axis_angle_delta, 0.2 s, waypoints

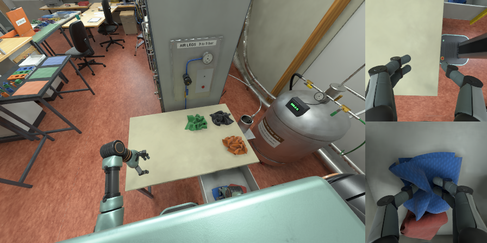R 186 -321 626, 5 0 -100, 99 14 5, 28, tips 0 -24 145, 12 22 147, -12 21 147. L 402 134 944, -3 -38 -92, -100 0 3, 62, tips 0 40 146, 12 -39 147, -12 -39 147. Base. Head -12 52. Camera 125 -16 1649, 60 -13 -79, -21 -98 0

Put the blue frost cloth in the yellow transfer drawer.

right position: 0.4 0.1 -0.1; rotation: 0.45 -0.89 -0.01 0.1; gripper: 6.9; thumb: 0.0 -2.1 0.1; index: 0.0 2.2 0.0; middle: 0.0 2.2 0.0
left position: 0.0 0.0 0.0; rotation: -0.10 -0.88 0.47 0.4; gripper: 6.2; thumb: 0.0 0.0 0.0; index: 0.0 0.0 0.0; middle: 0.0 0.0 0.0
base: 0.0 0.0 0.0
head: 0.2 0.0
